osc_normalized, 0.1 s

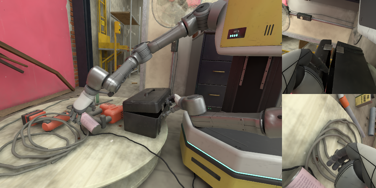R 673 -440 276, -21 -58 -79, 88 23 -41, 78, tips 11 4 134, 25 98 135, 6 98 135, -11 98 131. L 255 -284 292, 21 -72 -66, 71 58 -41, 69, tips 9 10 133, 17 -103 137, 6 -47 81, -11 -43 71. Camera 808 226 579, -56 -79 -27, -82 57 4

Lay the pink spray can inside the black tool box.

[-0.029, -0.066, -0.093, -0.008, -0.003, 0.000, -0.26, 0.000, 0.000, 0.000, 0.000, 0.000, 0.000, 0.000, 0.000, 0.000, 0.000, 0.000, 0.000, 0.000, 0.000, 0.000, 0.000, 0.000, 0.000, -0.33, 0.000, 0.000, 0.000, 0.000, 0.000, 0.000, 0.000, 0.000, 0.000, 0.000, 0.000, 0.000]
